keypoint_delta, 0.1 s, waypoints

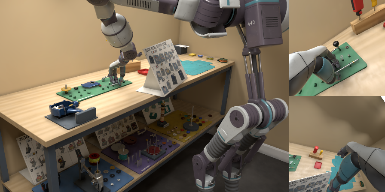R 166 17 1769, 0 100 0, -44 0 90, 119, tips 21 -14 152, 30 130 154, 6 130 155. L -153 555 1629, 0 100 1, 78 1 -63, 17, tips 21 -39 153, 33 -77 154, 9 -77 155. Base. Camera 584, 1 37 93, 100 -3 0

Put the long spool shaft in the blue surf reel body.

R500501500500499501500499500t500500500 L500500500497500503504500497t500498500i500501500m500502500 B500500500
